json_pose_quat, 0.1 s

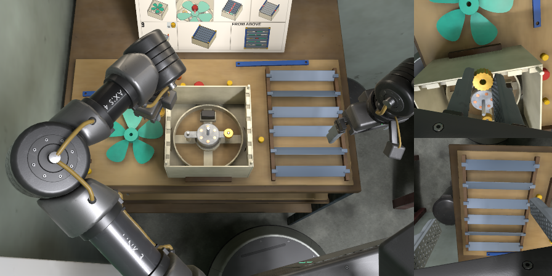R 355 -127 256, 0 0 -100, 0 100 0, 110. L 536 268 176, 1 1 -100, 79 -61 0, 24. Base. Camera 168 260 1045, 30 -9 -95, -25 -97 1
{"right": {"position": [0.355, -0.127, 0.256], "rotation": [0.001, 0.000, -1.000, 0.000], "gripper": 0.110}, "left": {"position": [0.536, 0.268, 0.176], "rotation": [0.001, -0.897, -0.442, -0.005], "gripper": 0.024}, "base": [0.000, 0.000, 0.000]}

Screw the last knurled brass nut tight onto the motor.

{"right": {"position": [0.355, -0.126, 0.256]}, "left": {"position": [0.511, 0.228, 0.156], "rotation": [0.000, -0.808, -0.589, 0.000], "gripper": 0.000}}
